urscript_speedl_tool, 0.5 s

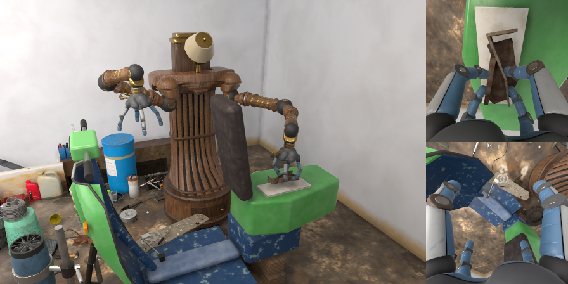R -387 571 1595, 0 100 1, 93 0 37, 195, tips 0 -110 179, 109 0 179, 0 109 179, -109 0 179. L 419 886 1610, -3 100 -4, -93 -1 36, 55, tips 0 33 176, 30 -7 175, 5 -42 175, -44 4 176. Camera 1390, 0 39 92, 100 0 0

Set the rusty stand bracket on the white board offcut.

speedl(in_tool([0.000, 0.000, 0.000, 0.00, 0.00, 0.00]), a=5) # right
rq_move(0) # right
set_thumb([0.000, 0.000, 0.000]) # right
set_index([0.000, 0.000, 0.000]) # right
set_middle([0.000, 0.000, 0.000]) # right
set_ring([0.000, 0.000, 0.000]) # right
speedl(in_tool([0.021, 0.002, 0.070, -0.01, 0.01, -0.08]), a=5) # left
rq_move(203) # left
set_thumb([-0.001, 0.002, 0.001]) # left
set_index([0.001, -0.005, 0.001]) # left
set_middle([0.004, 0.001, 0.001]) # left
set_ring([-0.001, 0.005, 0.001]) # left
